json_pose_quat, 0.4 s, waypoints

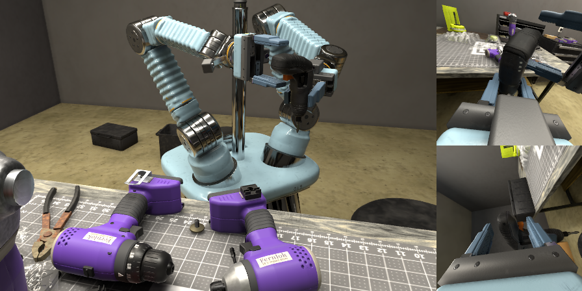R 445 -211 217, 100 8 0, 0 0 -100, 72. L 460 -161 143, 49 -85 -16, -87 -50 0, 41. Camera 1037 -686 366, -80 45 -40, 49 87 -1
{"right": {"position": [0.445, -0.211, 0.217], "rotation": [0.519, -0.522, 0.478, -0.479], "gripper": 0.072}, "left": {"position": [0.460, -0.161, 0.143], "rotation": [0.325, 0.661, -0.380, 0.560], "gripper": 0.041}}

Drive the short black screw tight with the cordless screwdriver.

{"right": {"position": [0.464, -0.210, 0.218], "rotation": [0.520, -0.520, 0.479, -0.479]}, "left": {"position": [0.460, -0.162, 0.143], "rotation": [0.326, 0.660, -0.380, 0.561], "gripper": 0.032}}
